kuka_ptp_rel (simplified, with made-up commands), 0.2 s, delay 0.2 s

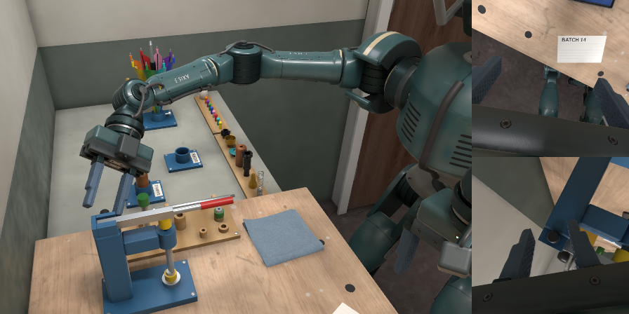R joints 91 39 -88 56 -50 45 -93, 714 -203 985, 57 66 -49, -76 21 -61, 40. L joints 126 46 -107 98 -64 97 -130, 443 224 1030, 0 0 -100, 0 -100 0, 110. Torso joints 287. Base. Camera 824 343 1440, -46 -68 -57, -83 55 1

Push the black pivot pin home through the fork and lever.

R: PTP_REL {A1 3.14, A2 4.91, A3 -1.07, A4 7.38, A5 -1.85, A6 -0.10, A7 4.43}
